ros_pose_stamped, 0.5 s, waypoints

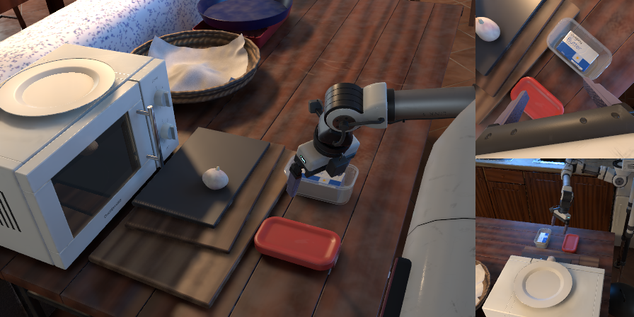R 593 430 903, 21 26 -94, 80 -59 1, 107. Camera -158 212 1561, 70 37 -61, 42 -91 -6
pose: {position: {x: 0.5931, y: 0.4303, z: 0.9030}, orientation: {x: -0.879, y: -0.445, z: -0.153, w: 0.069}}
gripper: {position: 0.1070}

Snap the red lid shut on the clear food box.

pose: {position: {x: 0.5217, y: 0.4150, z: 0.8883}, orientation: {x: -0.718, y: -0.678, z: -0.114, w: 0.111}}
